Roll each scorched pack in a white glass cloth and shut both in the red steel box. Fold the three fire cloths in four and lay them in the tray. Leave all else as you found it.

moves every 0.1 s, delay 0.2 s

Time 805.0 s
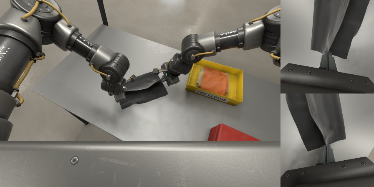C561 R533653352482594529468466589002e596553325 L474653331497594535532534411002e434550331 E500561

R504511488 L504511487
R504511488 L503510489e513508498
R504510489 L504510490
R504509490 L504509490
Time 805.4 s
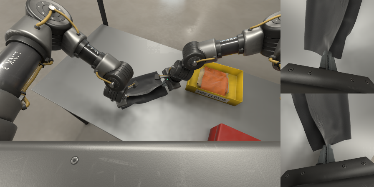C561 R534658347482594529468467589002e598557324 L475658326497594535532534411002e438555331 E500561

R504509491 L503509490
R503508492 L503508492
R502507492 L503508493
R501506494 L502506495
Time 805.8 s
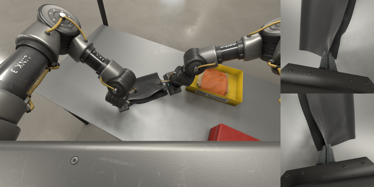C561 R536661344482594529468466589002e599559323 L476661323497594535532534411002e441558330 E500561

R501504497 L501503496
hold
R501500499
hold
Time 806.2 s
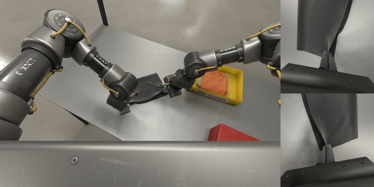C561 R536663342482594529468466589002e600562322 L477663321497594535532534411002e443561330 E500561

hold
L500500500
R500500500501500501510 L500501500500500500510
R500500500501500501504e500498500 L500501500500500500504
R500501499500500500507 L500501499
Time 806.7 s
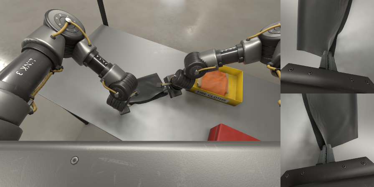C561 R536663342482594530468466589002e601562322 L477663321497594535532534411007e443561330 E500561

R500501498 L501501498500500500497
R500501497500500500506 L501501497500500500509
R501500496 L501500496
R502500496500500500508 L501499495500500500509
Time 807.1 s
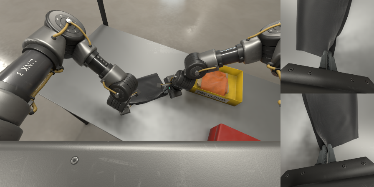C561 R537664341482594530468466589014e600561322 L477664320497594535532534411013e444561330 E500561

R502499495 L502499494
R502497494499500500505 L502497494500500500505
R502493493499500499500 L502494493499500500500
R503487493497500499503 L503488493497500499504
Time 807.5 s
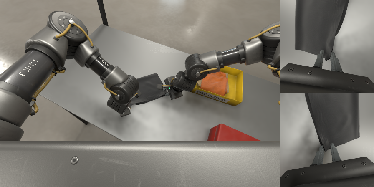C561 R537663339482594529468466589027e601561322 L478663318497594535532534411027e446562329 E500561

R502481493496500498500 L503481492496500498500
R502477493495502499503 L502477494495502498500
R502478493496506499500 L502477499495506499500
R504481493496511499500 L502480508496511500504
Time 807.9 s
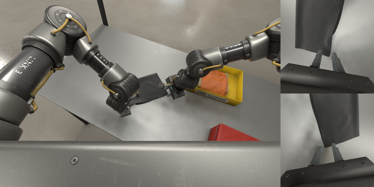C561 R538657337484595525469471590033e601555323 L479657316499595530531529410031e444556330 E500561

R504483493496515500500 L504483517496515500500e473480503
R504483494496517500503 L505484527496517499500e467479501
R504485493496518500500 L507485534496518499500e468482500
R504486493496518500500 L508486539497518499504
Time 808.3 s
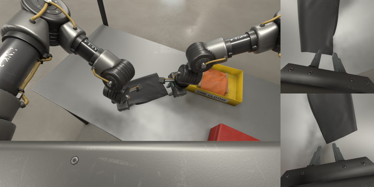C561 R540649334488597523486476596036e600549324 L481650321504597525515524404035e435548331 E500561

R504489493496518500500e493486502 L510488541497518499500
R504491496497518501504 L512490540497519500500
R503494497497518501500 L514493537497519500500
R502496499497518500500 L517496533498519500500
